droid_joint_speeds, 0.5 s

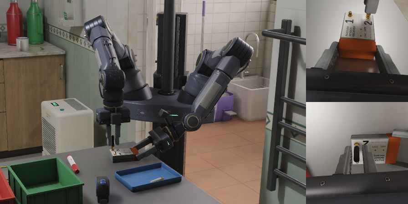R joints -7 61 8 61 -30 66 -4, 614 -101 882, 0 0 -100, -49 87 0, 18. L joints 12 65 16 90 85 26 24, 593 -18 840, 40 -80 -44, -89 -45 0, 64. Torso joints 516. Camera 2257 308 1504, -95 -16 -27, -17 99 2

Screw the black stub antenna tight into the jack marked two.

[0.17, 0.04, 0.35, -0.01, -0.31, 0.10, -1.95, 0.84, 0.00, 0.00, 0.00, 0.00, 0.00, 0.00, 0.00, 0.50, 0.000]
